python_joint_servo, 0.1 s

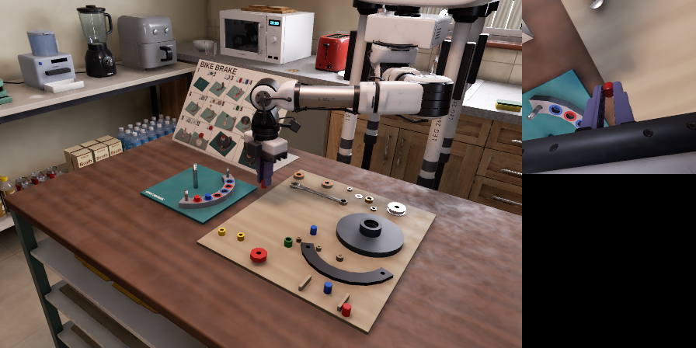R joints -37 97 91 103 83 88 -53, 726 -126 66, -1 1 -100, 21 98 1, 13. Torso joints 660. Base. Camera 1441 361 536, -73 -51 -46, -58 81 2
arm.servo_j([-0.643, 1.693, 1.595, 1.792, 1.451, 1.531, -0.931])
arm.gripper.move(0.013)
torso.move(0.660)
base.move(0.000, 0.000, 0.000)

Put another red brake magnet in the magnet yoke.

arm.servo_j([-0.469, 1.687, 1.614, 1.566, 1.457, 1.537, -0.913])
arm.gripper.move(0.000)
